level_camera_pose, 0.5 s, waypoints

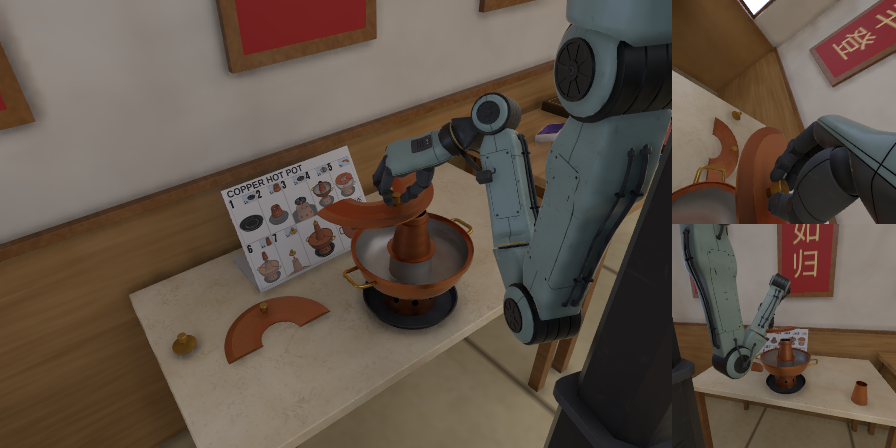R 97 534 853, -19 92 34, -98 -20 -1, 12, tips 19 38 148, 31 68 150, 9 69 150, -13 51 68. Base. Camera 911, -3 57 82, 100 6 0
R524633463481592534402480499012t500500500i500500500m500500500r500500500 B500500500

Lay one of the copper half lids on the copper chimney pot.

R550645460481592535402482495000t502524492i497486495m499489494r500499501
